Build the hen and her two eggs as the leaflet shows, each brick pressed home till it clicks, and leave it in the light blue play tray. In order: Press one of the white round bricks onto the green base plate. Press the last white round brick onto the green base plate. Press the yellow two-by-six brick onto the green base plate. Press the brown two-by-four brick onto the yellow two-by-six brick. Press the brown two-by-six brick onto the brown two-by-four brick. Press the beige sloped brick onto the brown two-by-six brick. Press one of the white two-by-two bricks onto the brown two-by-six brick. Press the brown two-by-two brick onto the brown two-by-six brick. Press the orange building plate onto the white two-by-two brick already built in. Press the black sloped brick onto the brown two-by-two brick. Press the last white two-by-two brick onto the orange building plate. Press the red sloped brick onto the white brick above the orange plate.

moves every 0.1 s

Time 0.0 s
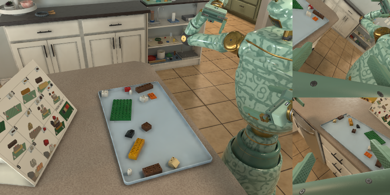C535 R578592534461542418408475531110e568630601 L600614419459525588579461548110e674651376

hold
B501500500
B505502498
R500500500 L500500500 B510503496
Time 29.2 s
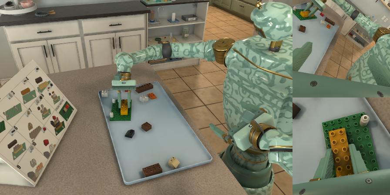C535 R478669477501583444400500499031e531630555 L567614395468525591583461540110e636651346

R501511499500501500500
R501509499504501501500
R501504499503501500500
R500500500499500499500
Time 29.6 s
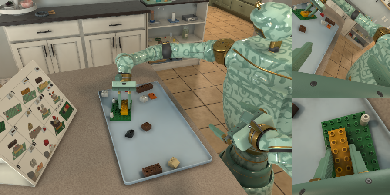C535 R478670476500583445400499500031e531631556 L567614395468525591583461540110e636651345

R500499500498500499500
hold
R501499500
hold
R501499500499500499515
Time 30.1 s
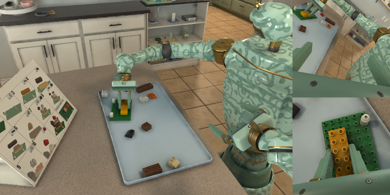C535 R478670476500582443400500500031e531631556 L566614395468525591583461540110e636651345

R501499500499500499510
R500500500500500500500
hold
R500497501
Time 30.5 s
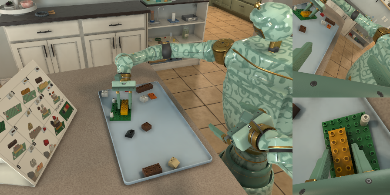C535 R478670476501582443400501500041e531631556 L566614395468525591583461540110e636651345

R501486501
R501476498
R500480484
R500491472
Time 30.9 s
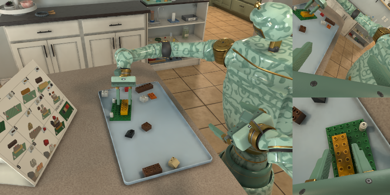C535 R478663474501582443400500500041e530629554 L567614395468525591583461540110e636651345

R500498478
R500499491
hold
hold
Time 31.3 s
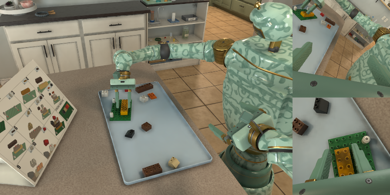C535 R478662468501582443400501500041e528629550 L566614395468525591583461540110e636651345

R500500501500500500467
hold
hold
hold
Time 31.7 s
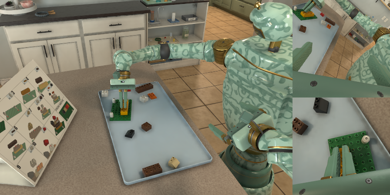C535 R478662468501582443400501499006e528629550 L566614395468525591583461540110e636651345

hold
R501500500
R501501500
R500504500
R500507500
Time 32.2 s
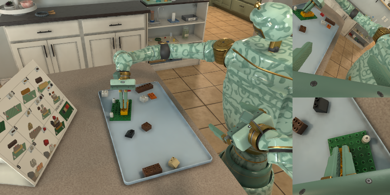C535 R478663468501582443400501500006e528629550 L566614395468525591583461540110e636651345

R501510499
R501510499501500500500
R501510498
R501511498
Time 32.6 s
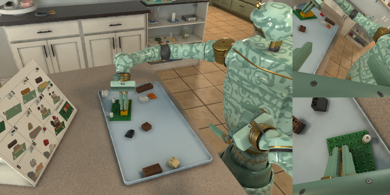C535 R478665468500582443400500500006e528630550 L567614395468525591583461540110e636651345

hold
R501509499
R501501500
R501493504500500499500
R501492516
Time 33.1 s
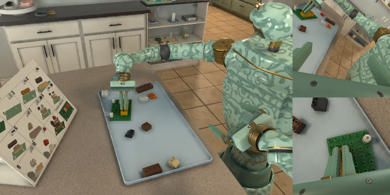C535 R478664468501582443400501500006e528630550 L566614395468525591583461540110e636651345

R501494531
R501498538
R500500536
R500503522
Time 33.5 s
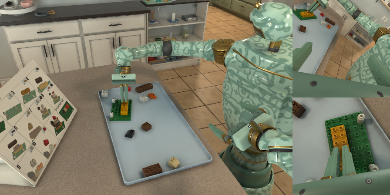C535 R478663482501582443400501500006e533628559 L566614395468525591583461540110e636651345

R500507507
R500510500501500500500
R500510498
R500512498
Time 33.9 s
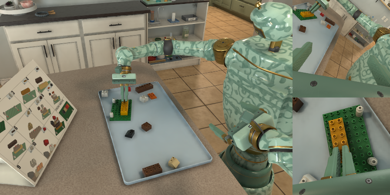C535 R478665484500582443400500500006e533628561 L567614395468525591583461540110e636651345

R500513497
R500512497502500499500
R500509497
R500501498501500499500
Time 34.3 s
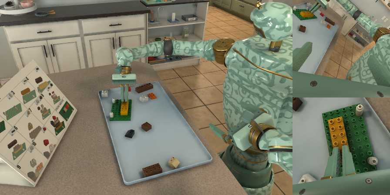C535 R478665485500582443400500500006e533628560 L567614395468525591583461540110e636651346

R500493499500500499536
R500492499499500500500
R501494500
hold
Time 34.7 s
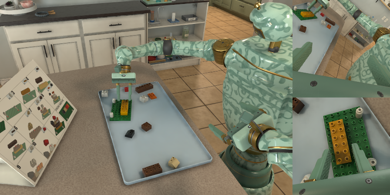C535 R478663484501582443400501500042e533627560 L567614395467525591583461540110e636651345

hold
hold
hold
hold
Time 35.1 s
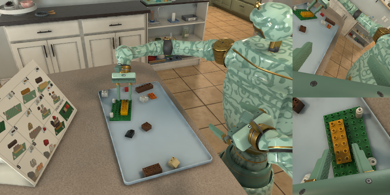C535 R478663484501582443400501500042e533627560 L567614395468525591583461540110e636651345

R503493492500502500500
R506488481501504500500
R510488468502509500500
R513491458502513500505
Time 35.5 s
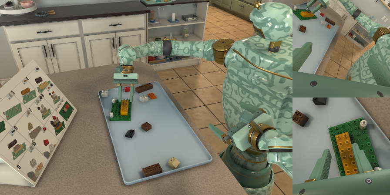C535 R481659474496583445400501509042e532627558 L566614395468525591583461540110e636651345

R515494454502516501500
R515495453502517501497
R515495452502518500500
R515496452502518500500
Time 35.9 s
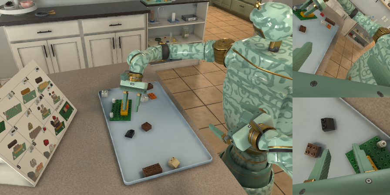C535 R487657454483585450406501534044e526628547 L566614395468525591583461540110e636651345

R515497452502518500500
R515498453502518500500
R516498453501518499500
R516498453501519499500
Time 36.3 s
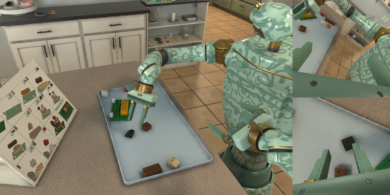C535 R493657434472587458418501557044e521628528 L566614395468525591583461540110e636651345

R515499452502519499500
R515499453502518500500e499479445
R516500453501518500500e503471445
R515501453501517499500e509469444
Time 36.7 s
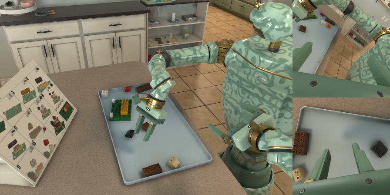C535 R500657413464588470436500577044e521620504 L566614395468525591583461540110e636651345

R515503453501517499500e516477441
R515503454501517499500e522483441
R515506457501515499500e526489444
R512508461500513499500
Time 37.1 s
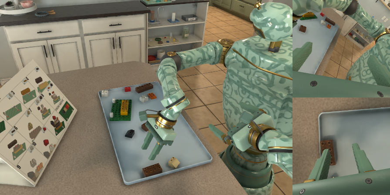C535 R506660394460590481456499590044e530612479 L566614395468525591583461540110e636651345

R509510471500508499500
R507512482500504499500
R503508492
hold
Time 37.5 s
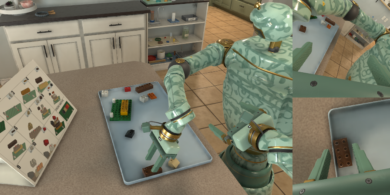C535 R508664387460590484462500592044e538614468 L566614395468525591583461540110e636651345

R500500500
hold
R501501500
R501506501
R501510501
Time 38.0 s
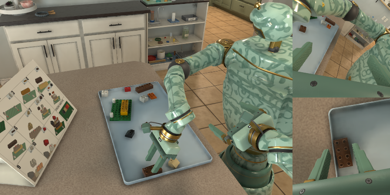C535 R509665387460590483461500592044e538615468 L567614395468525591583461540110e636651345

R501511501e500502501
R501510500
R501507500
R501504500
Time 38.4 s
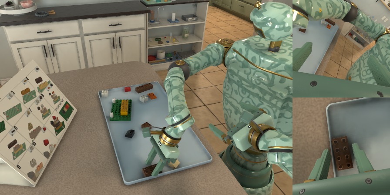C535 R509669387460590483461500592044e538616468 L567614395468525591583461540110e637651346

R500501501
hold
hold
R501500500500500500460
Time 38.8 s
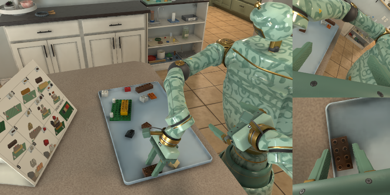C535 R509670387460590483461500592044e538617468 L566614395468525591583461540110e637651346

R500500500500500500460
R500499500500500500464
hold
R501497501
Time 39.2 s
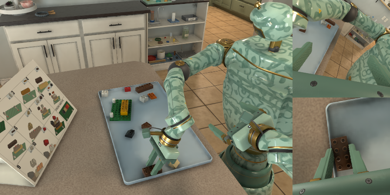C535 R509670387460590483461500592031e538617468 L566614395468525591583461540110e637651345

R500489504
R497481509500498501500
R492479522500494500500
R488482535500489499500
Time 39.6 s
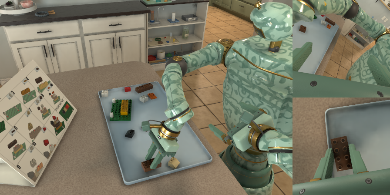C535 R507663391460590482458500591031e534613474 L567614395468525591583461540110e637651346

R486487544500485499500
R485490548500482499500
R485492548501481499500
R485493547501481499500
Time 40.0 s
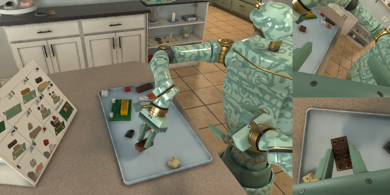C535 R501658410466590472437500577031e523611498 L566614395467525591583461540110e637651345

R485494546501482499500
R485495546500482499500
R485496546500481499500
R485497546500481499500
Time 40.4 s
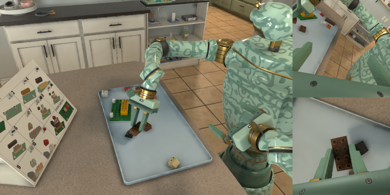C535 R494656429475590464418500558031e520611521 L566614395468525591583461540110e637651345

R485498546501481499500
R485498546501481499500
R485498546500481499500
R485499546500482499500
